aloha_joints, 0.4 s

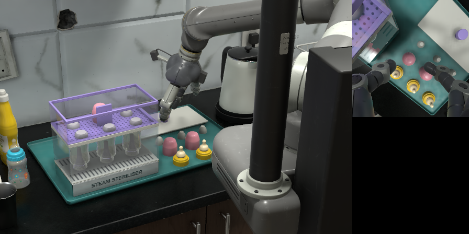R joints 45 80 78 105 111 -68 -64, 653 122 154, 22 22 -95, 79 -61 4, 51, tips 0 -39 176, 30 124 157, 0 36 178, -30 124 157. Torso joints 884. Base. Camera -810 524 874, 86 -25 -44, -27 -96 1
[0.788, 1.391, 1.356, 1.838, 1.936, -1.184, -1.122, 0.34, 0.000, -0.039, 0.176, 0.030, 0.124, 0.157, 0.000, 0.036, 0.178, -0.030, 0.124, 0.157, 0.884, 0.000, 0.000, 0.000]

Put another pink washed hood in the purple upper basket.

[0.776, 1.468, 1.292, 1.819, 1.828, -1.132, -1.131, 0.34, 0.000, -0.039, 0.176, 0.030, 0.124, 0.157, 0.000, 0.036, 0.178, -0.030, 0.124, 0.157, 0.884, 0.000, 0.000, 0.000]
